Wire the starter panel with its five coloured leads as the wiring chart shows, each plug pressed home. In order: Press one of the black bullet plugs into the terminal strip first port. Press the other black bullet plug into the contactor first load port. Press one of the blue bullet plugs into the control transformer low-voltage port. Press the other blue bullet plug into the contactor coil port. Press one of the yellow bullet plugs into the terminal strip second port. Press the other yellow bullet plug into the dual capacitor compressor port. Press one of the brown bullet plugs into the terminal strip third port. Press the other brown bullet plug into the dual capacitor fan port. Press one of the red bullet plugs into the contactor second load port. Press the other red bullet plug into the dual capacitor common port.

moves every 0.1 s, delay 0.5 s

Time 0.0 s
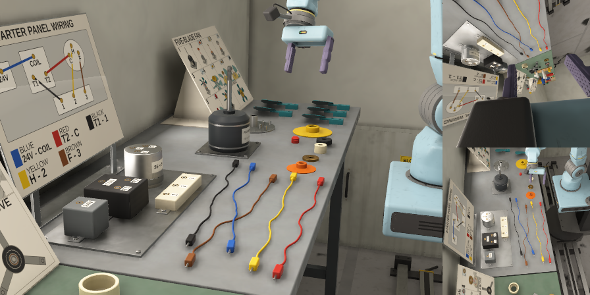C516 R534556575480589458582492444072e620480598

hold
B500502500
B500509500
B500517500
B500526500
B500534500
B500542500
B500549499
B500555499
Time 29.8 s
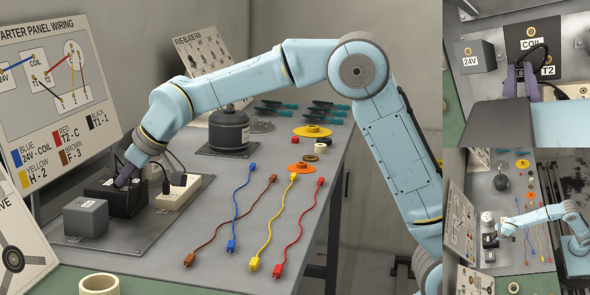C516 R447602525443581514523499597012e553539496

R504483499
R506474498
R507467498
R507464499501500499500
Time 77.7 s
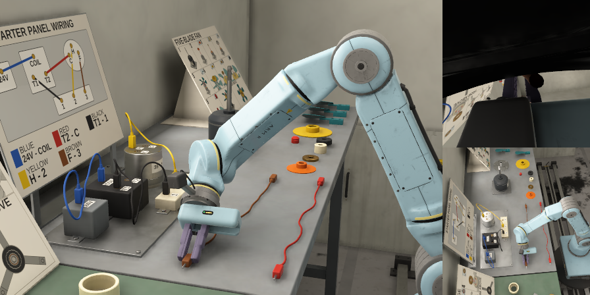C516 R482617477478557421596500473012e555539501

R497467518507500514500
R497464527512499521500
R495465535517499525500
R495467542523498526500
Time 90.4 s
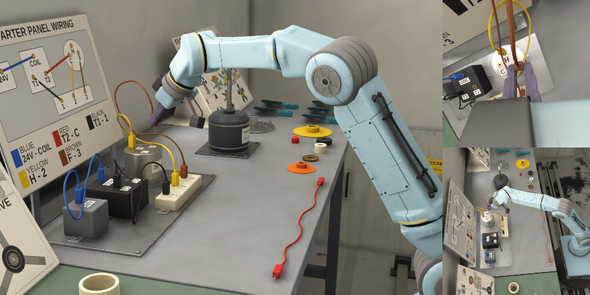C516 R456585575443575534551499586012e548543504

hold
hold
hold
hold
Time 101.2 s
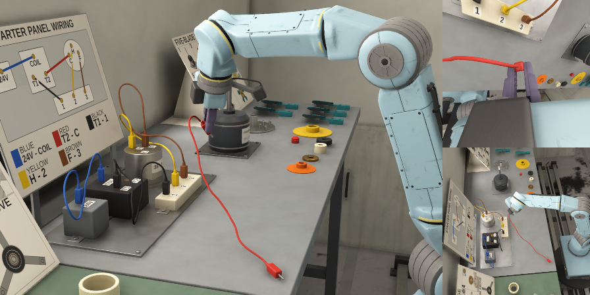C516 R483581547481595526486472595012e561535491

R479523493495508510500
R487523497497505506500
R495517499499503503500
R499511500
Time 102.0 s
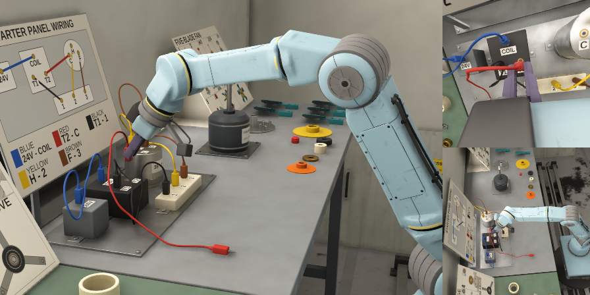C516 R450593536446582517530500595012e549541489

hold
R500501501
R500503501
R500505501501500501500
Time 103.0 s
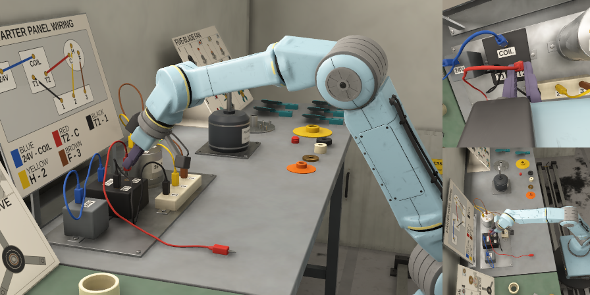C516 R450597536445581518531500595012e549541488

R500508501499500499500
R500508501
R500509500500500498500
R500511500
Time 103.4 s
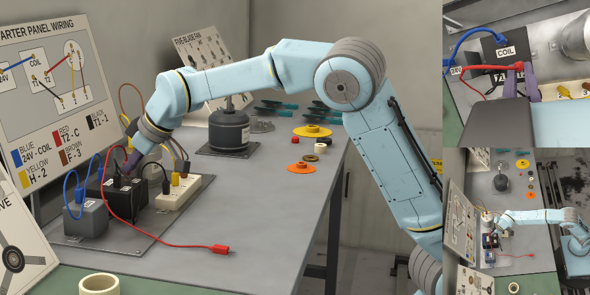C516 R450599536445582518531499595012e548542488

R500513501
R500514501
R500509501
R500506501
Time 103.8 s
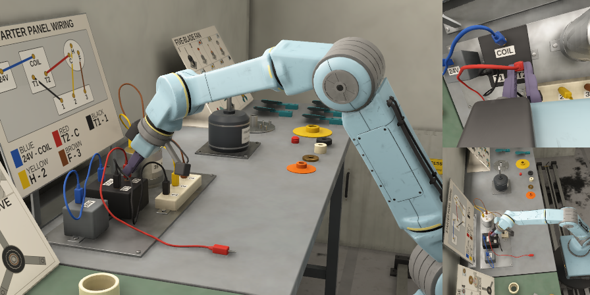C516 R450600536445582518530500595012e547542488

R500504501499501499500
R500501501
R500499501500500500500
R500498501
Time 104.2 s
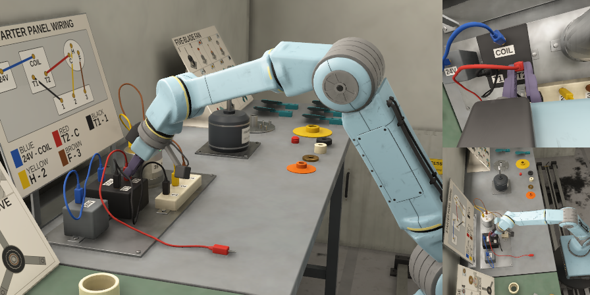C516 R450601536445581518530499595012e547542488

hold
hold
R500500500500500500500
hold
hold
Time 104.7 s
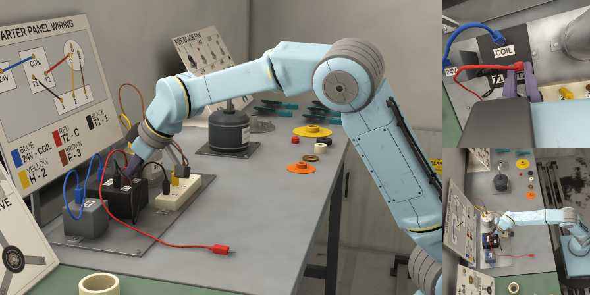C516 R450601536445582518530500595012e547542488

hold
R500500500500500500510
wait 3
R501498500
R502492500
R503484500500500501500
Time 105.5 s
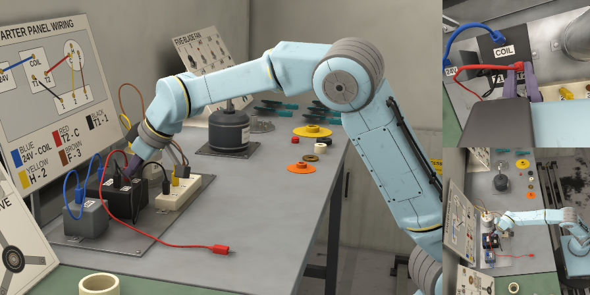C516 R450601536445582518530500595020e547542488

R504473499
R506462497
R506455496
R505452498
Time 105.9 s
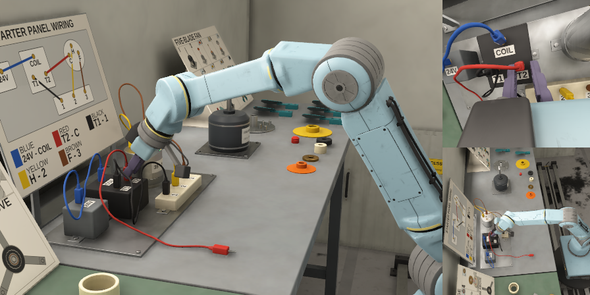C516 R450601536445582518530500595022e548542488

R502456499
R501458499
R501460498498500501500
R502461495495499502500
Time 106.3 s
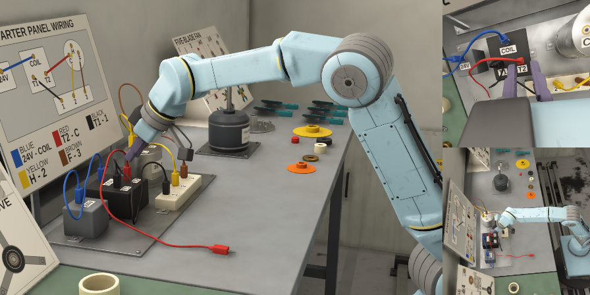C516 R452587535445581518530500595022e553539488

R504461490491497502500
R507464485486495502500
R510471480480494501500
R512480476476493498500
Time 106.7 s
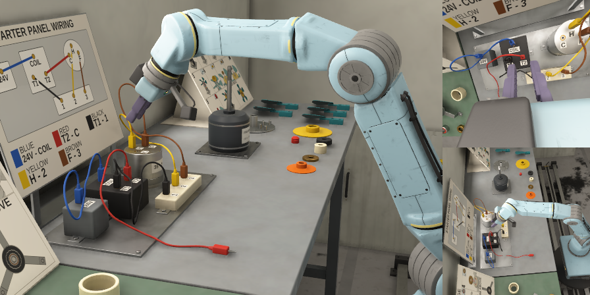C516 R453568534445581517531500595022e554539489

R515494472473491493500
R518509469472490488500
R519524468474491483500
R520534469477491478500
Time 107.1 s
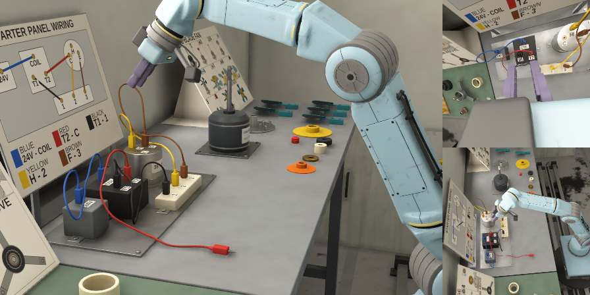C516 R456551529442581501526517595022e553539494

R521539471482490474500
R522542471487489470500
R522543472494489468500
R522543474500490467500
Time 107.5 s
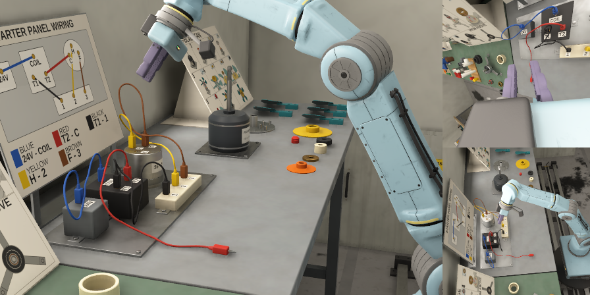C516 R463551517454581462519550584022e552540499

R522543475506490468500
R521543476512489470500
R520544478516489474500e484509484
R519543481518490478500e487508479
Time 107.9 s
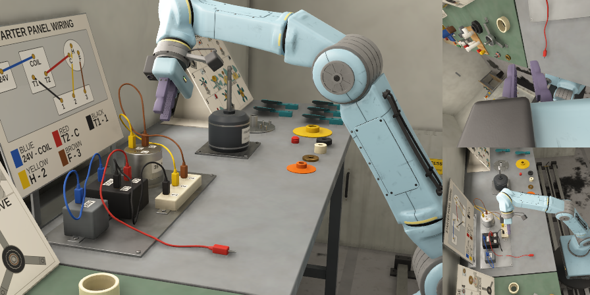C516 R472567504494579439531560574022e547543500

R515542485517491484500
R511538489515493490500
R508533492511495494500
R504526496507497496500
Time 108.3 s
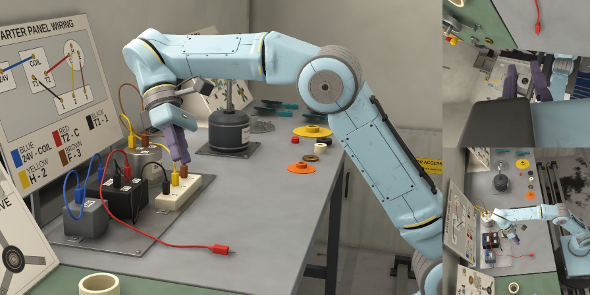C516 R481585494538578450541534584022e540547497

R501517499
R500510499
R501505500
hold
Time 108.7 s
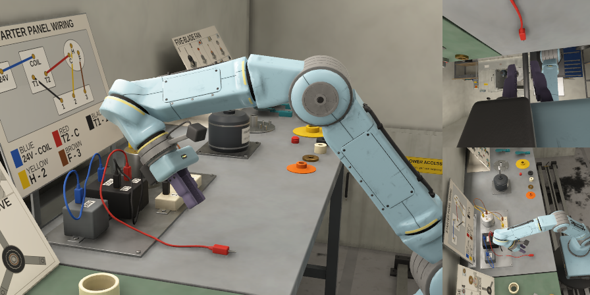C516 R487602487559577474535505593022e536550488

hold
hold
hold
R504502499
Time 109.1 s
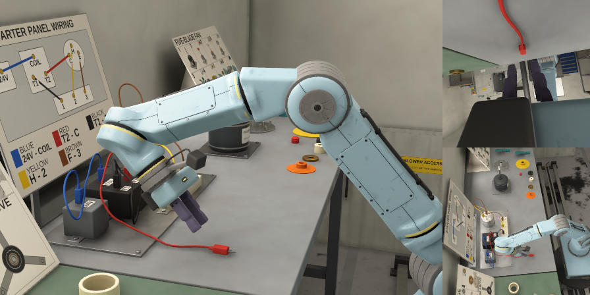C516 R487609487561576478534500594022e535551486

R509505498
R516509496
R520512495
R516514496
R509514499
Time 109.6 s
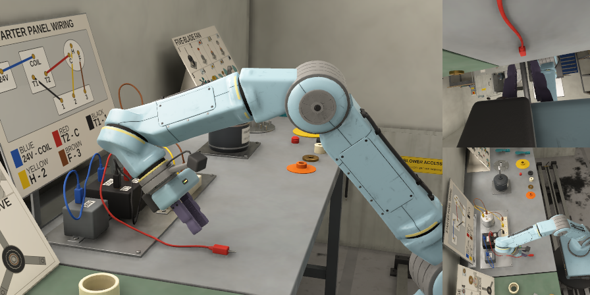C516 R488609487561576478534500594022e535550486

R504511500
R501506499
hold
R500501500500500500478
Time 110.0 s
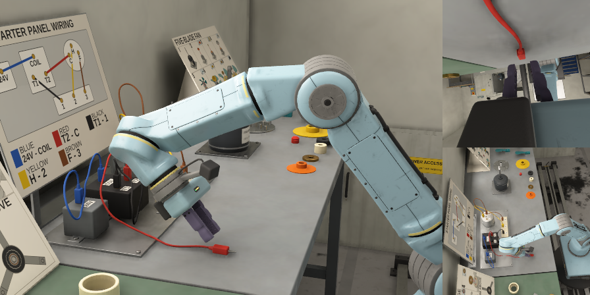C516 R495614485561576478534500594022e540547484

R500500500
hold
hold
hold
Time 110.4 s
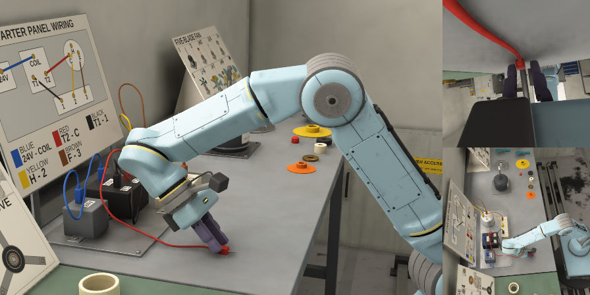C516 R496618485561576478534500594022e540547483

hold
R500499500
R500496500
R500493501
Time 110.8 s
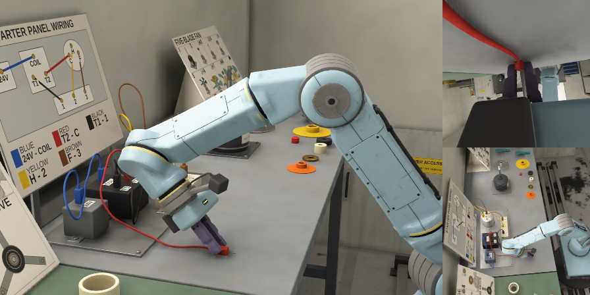C516 R496618485561576478534500594012e540547483

R499486502500500501500
R497480505501500503500
R493472512502499507500
R488467521503499511500
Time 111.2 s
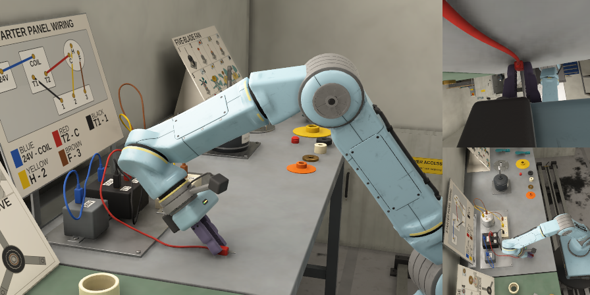C516 R496617485561576478534500594012e540547484

R483465531504499516500
R479465538506499521500e514491506
R474464546507498525500
R471466550508498528500
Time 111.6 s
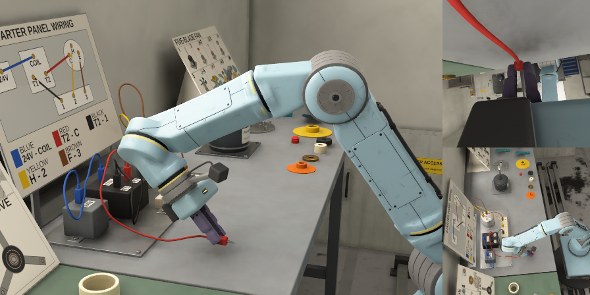C516 R495610486558579479534500594012e543545485

R469470554508498530500
R468474555508498530500
R468482554508498530500
R468487554509498531500
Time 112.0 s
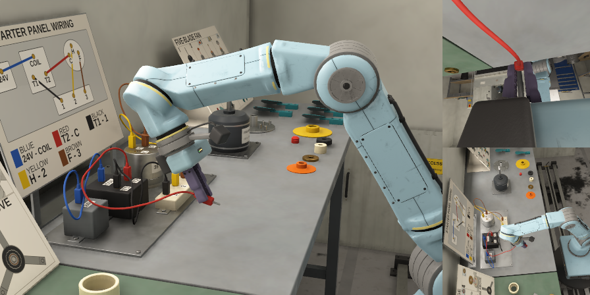C516 R487595501535593486532502595012e549541489

R469492553509499530500
R469497552508499529500
R471501550507498528500
R473503546507498526500
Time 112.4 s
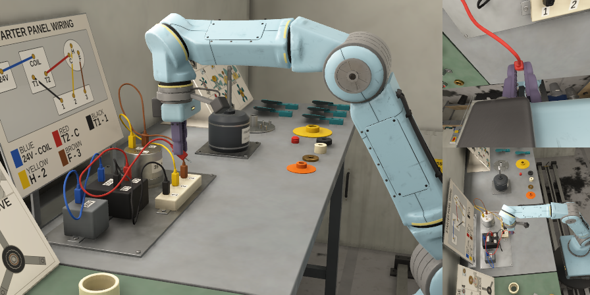C516 R474582524493600498527503596012e553539495

R477508539506499522500
R483514530504500518500
R489517520503500513500
R494519513502500507500
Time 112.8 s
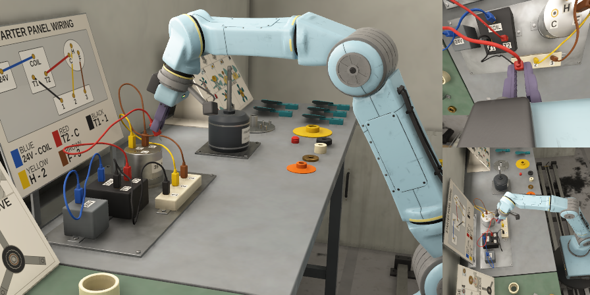C516 R461579547452587509522502597012e556539502

R497516506501500503500
R499510502
R500505499
hold
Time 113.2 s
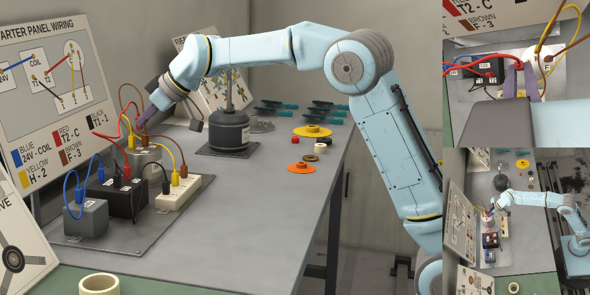C516 R452583563428568514520501598012e555540509

hold
hold
hold
R500501500
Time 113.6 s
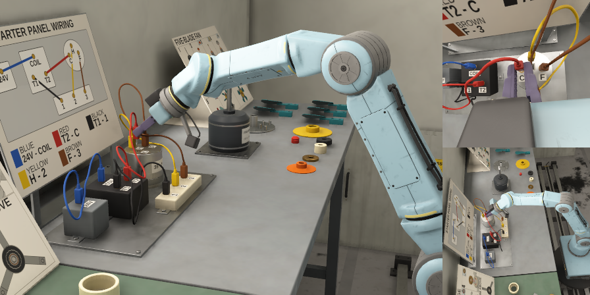C516 R451588565425565515520500598012e555541511

R500503499500500501500
R500505499
R501506499500500500500
R500506500
R500506500500500499500
R500506500
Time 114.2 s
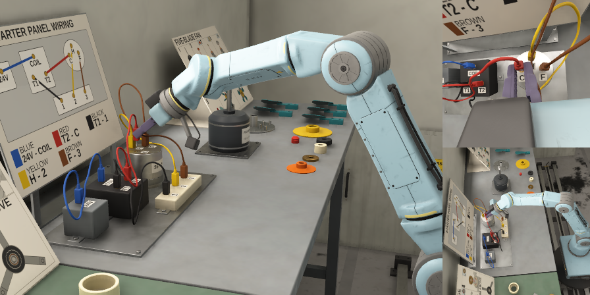C516 R451589565425565515520500598012e555541511

R500505499
R500507500499500499500
R500508500
R499510500499500498500
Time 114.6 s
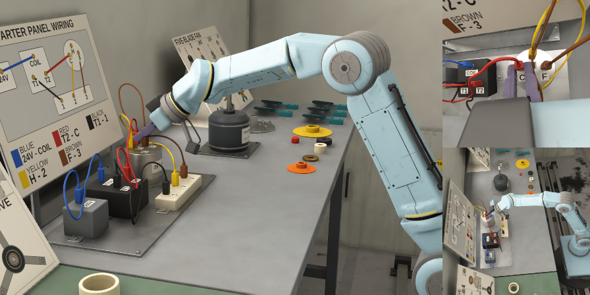C516 R451591565425564515520500598012e555541512

R499510500
R499512500
R499514500499500498500
R499515500
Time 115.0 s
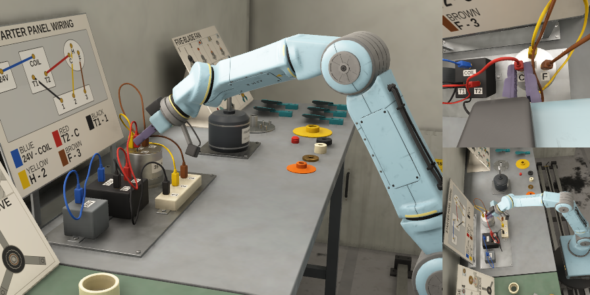C516 R451593565425565515520500598012e555541512

R499513500
R499507500
R500505500499500499500
R500502500
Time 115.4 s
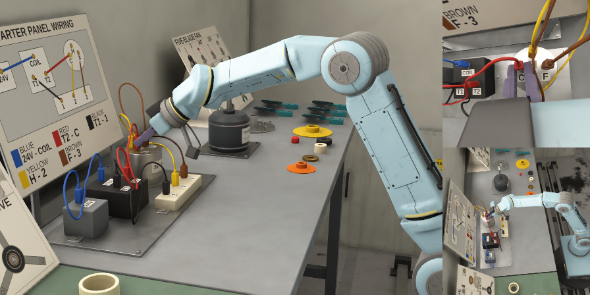C516 R451594565425564516520500598012e555541512

R500499500499500500500
hold
R500498500
R500498500500500500500
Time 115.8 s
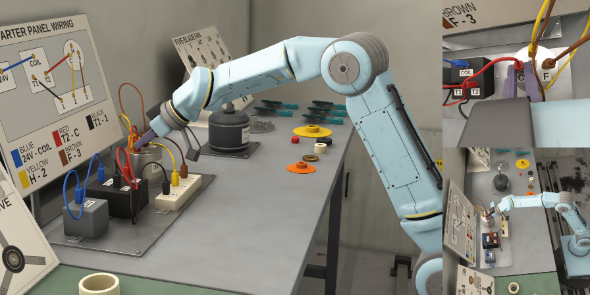C516 R451595565425565516520500598012e555541513

hold
R500500500
hold
hold
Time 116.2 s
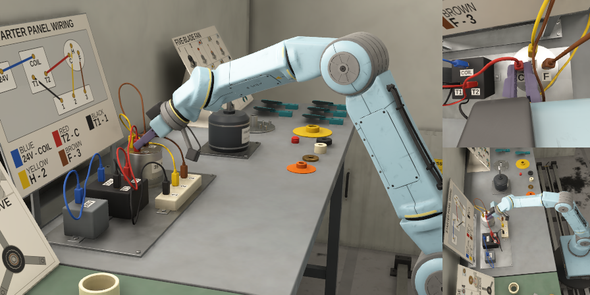C516 R451595565425565515520500598012e555541513

hold
hold
R500500500500500500510
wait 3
R501497500
R502492500
R504482499
